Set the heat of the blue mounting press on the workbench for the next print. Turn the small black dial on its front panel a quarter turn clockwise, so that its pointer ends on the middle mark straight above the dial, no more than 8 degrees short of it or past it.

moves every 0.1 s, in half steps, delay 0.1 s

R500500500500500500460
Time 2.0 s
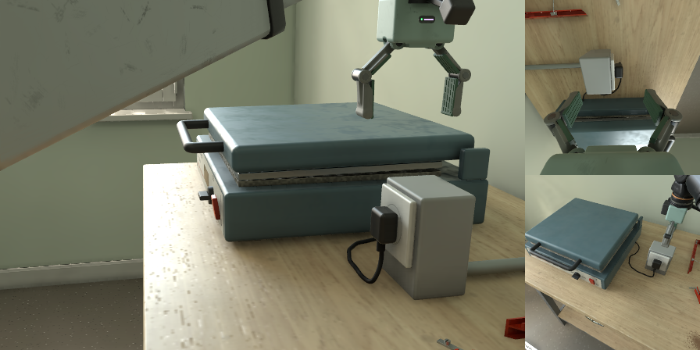C515 R542526409500600500402500481096e528475390

R490502501499494497460
R475504500498486492460
R443512501492466485460
R408520502488444473460
R379528505482426465477
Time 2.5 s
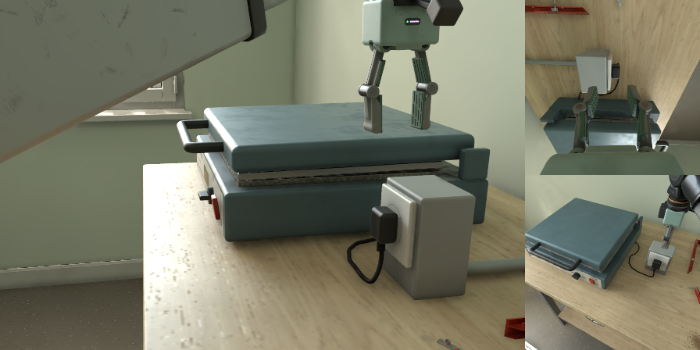C515 R537527410505600498404504471046e523476390

R364534508477416463500
R363536510473412462500
R365538513468410462500
R367540519465410463500
R369540524461412463500
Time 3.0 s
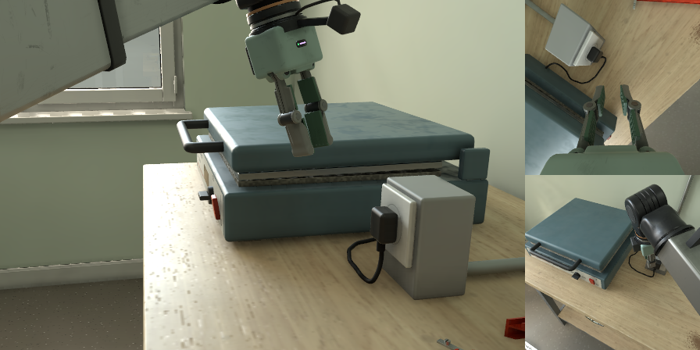C515 R508534412536593492445514418026e479487394

R375540530457414463500
R379542534455414462500
R384542542450416462500
R387542548448418462500
R393544558444420461500
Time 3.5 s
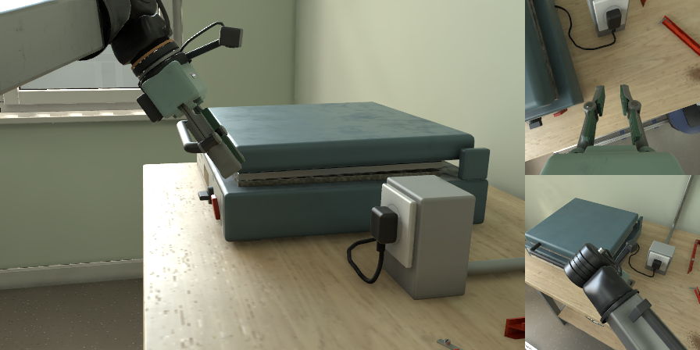C515 R486542418560579493496494400026e450499398

R398546565440422460500
R407546575437426457500
R413546585435430456500
R421546596434434455500
R428546604432438454500
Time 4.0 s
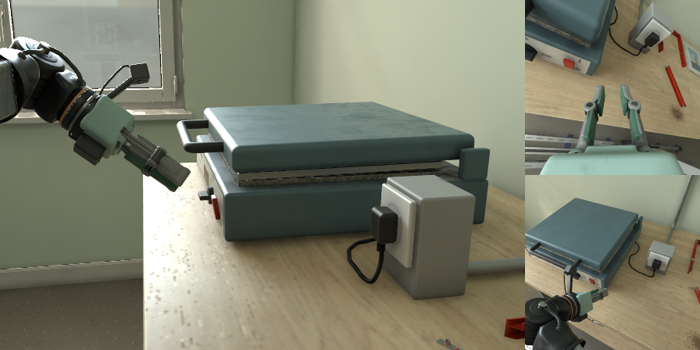C515 R467551433582557501536449422026e422517406

R437546616428442452500
R446546625428446452500
R457544629433454452500
R469538624438462455500
R479532605449472463500
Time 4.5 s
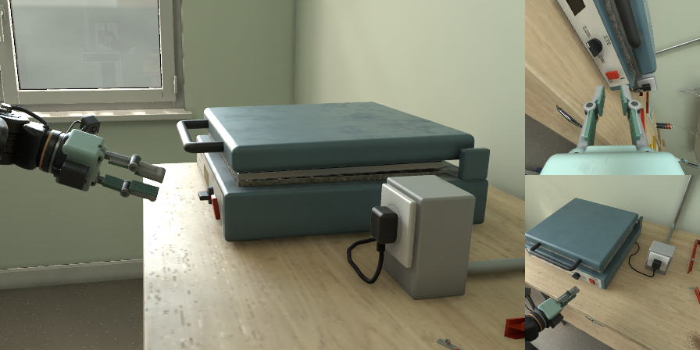C515 R456560459595530514532408476026e403542426

R489522578464480474500
R494512549479488484500
R498506524
hold
hold
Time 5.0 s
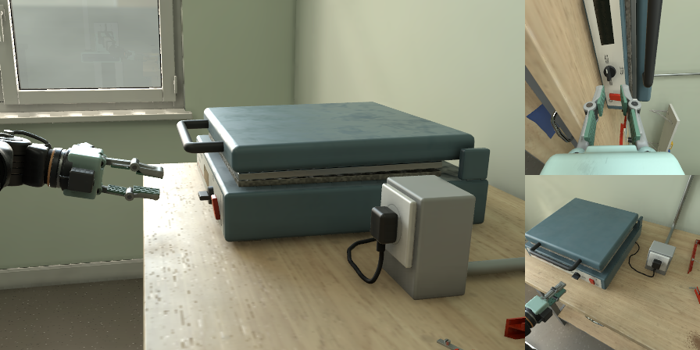C515 R454563470596521518522403494026e401549435

R500500500
hold
R502502501
R516508504500498500500
R533516506
R553524511
R566526513500498500500
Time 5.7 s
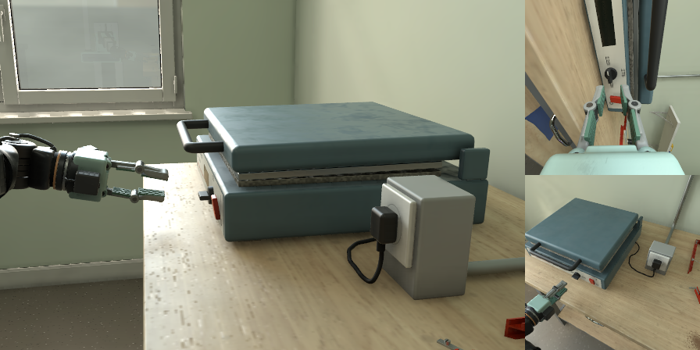C515 R457565470596521519522403495026e403550435

R568524514
R563520514
R553516511500498500500
R541512509499498502474
R525508504
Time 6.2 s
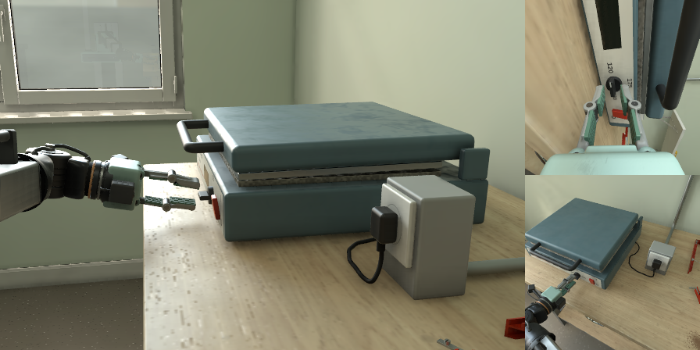C515 R470569473596521520522403495026e414554437

R514504503
R508502502
R505502503504500500500
R505502503514502503500
R505502503532506508500
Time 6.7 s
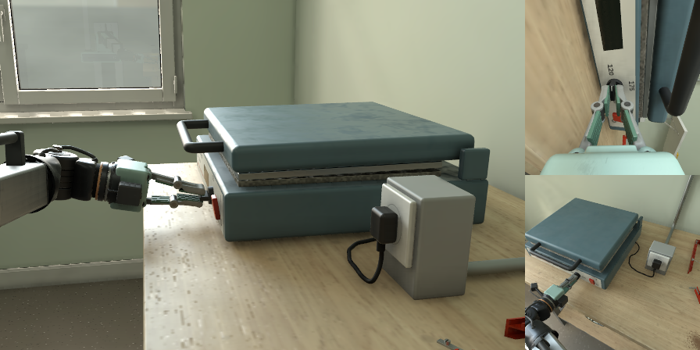C515 R471570473596521520522403493009e417555437

R505502503560514515500
R505502503586520522500
R505502503602526526500
R506502501610526528500
R508502502613526527500
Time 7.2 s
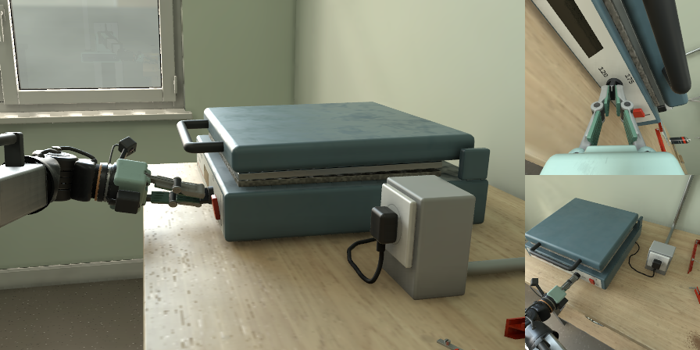C515 R471570473596520520529424442008e417555437

R508502502613526527500
R508502502609524525500
R508502502600522525500
R510502503580518521500
R510502503558512515500
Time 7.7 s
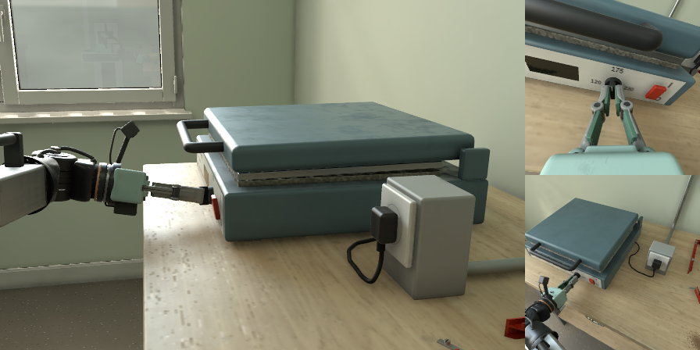C515 R471570473596520520524480405008e416555437

hold
R510502503515504506522
hold
hold
hold
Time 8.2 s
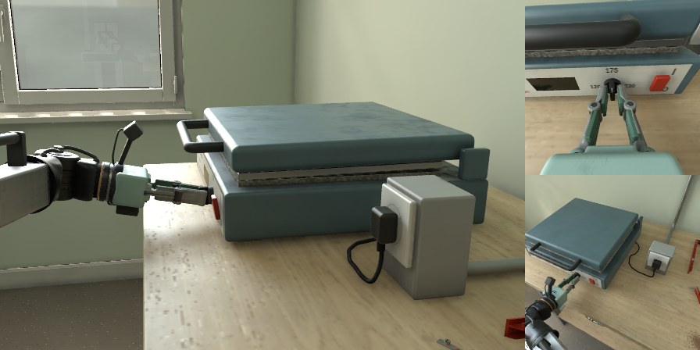C515 R473570473596521520520500402026e417555437

hold
hold
R498500499
hold
hold
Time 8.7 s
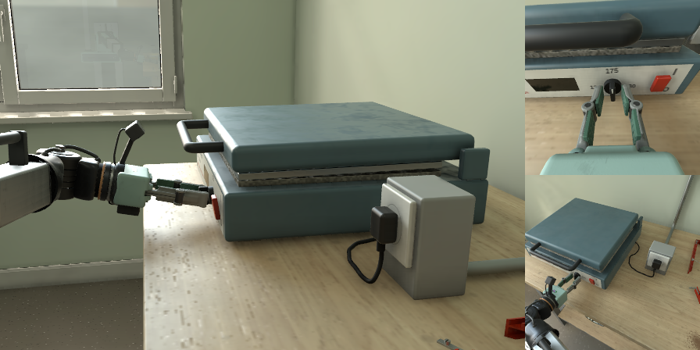C515 R472570473596521520520500402030e417554437

hold
R481496497500500500540
R459492491500500500540
R429484484500500500540
R407480479500500500540
R399478477500500500540
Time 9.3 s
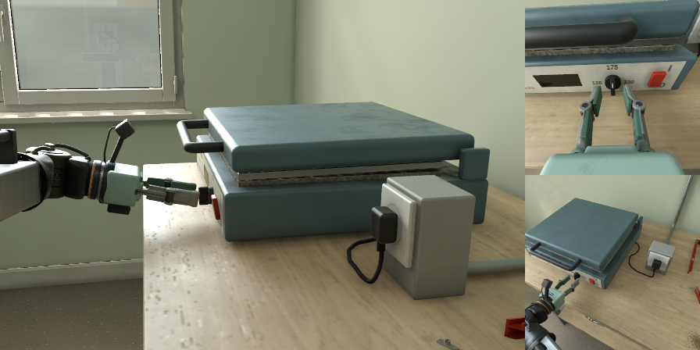C515 R465568472596521520520500402057e409553435

R404478480501500498527
R424482484
R448488487
R470494493500500500500
hold
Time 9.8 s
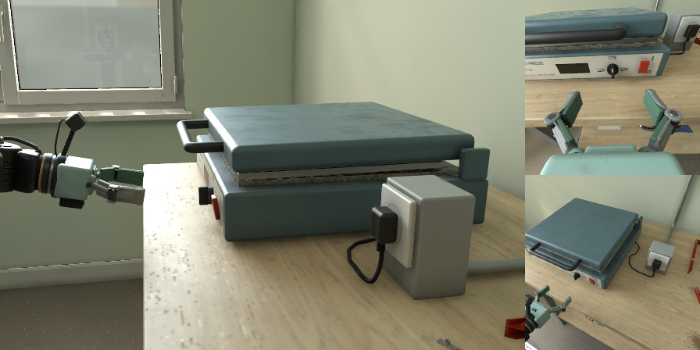C515 R450565469596521520520501402096e398550432

hold
hold
hold
hold
hold
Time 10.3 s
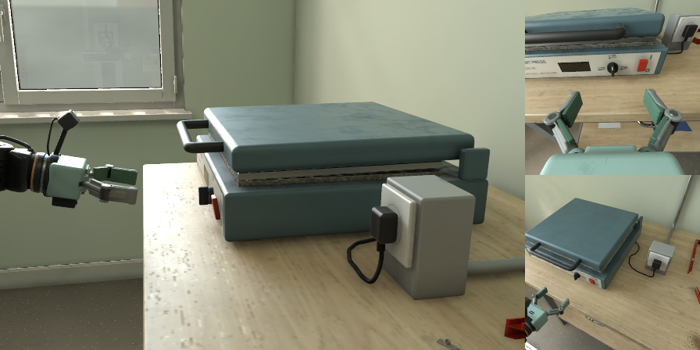C515 R448565468596521520520500402096e396550432

hold
hold
hold
hold
hold
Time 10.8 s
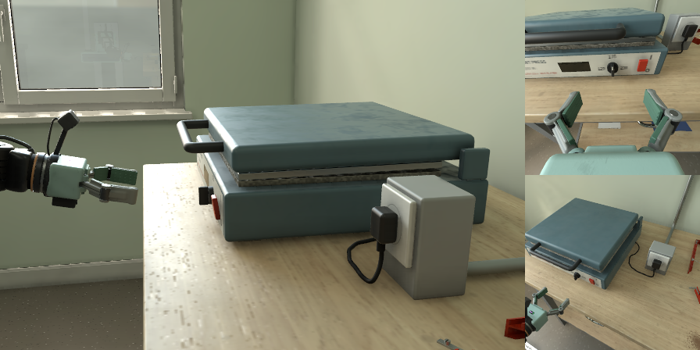C515 R448565468596521520520500402096e396550432

done
